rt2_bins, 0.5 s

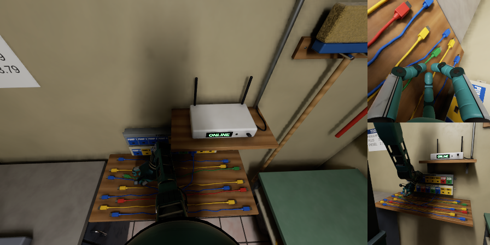R 483 229 933, 15 67 -73, 93 16 34, 12, tips 0 -15 152, 12 7 153, -13 7 153. Base. Camera 110 -2 1733, 68 -2 -73, -3 -100 0

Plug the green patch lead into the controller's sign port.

0 128 132 114 128 128 128 233 128 128 128 128 128 128 128 128 128 128 128 128
